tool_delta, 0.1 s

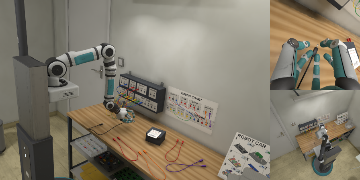R 34 841 1600, 70 64 31, 21 24 -95, 41, tips 0 -37 147, 35 -11 147, 22 30 147, -1 13 146, -9 -9 146. Base. Camera 1688, 3 34 94, 100 -9 0

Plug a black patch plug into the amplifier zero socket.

R509497492500500500485t500500500i500500500m500500500r498490497l504510496 B500500500
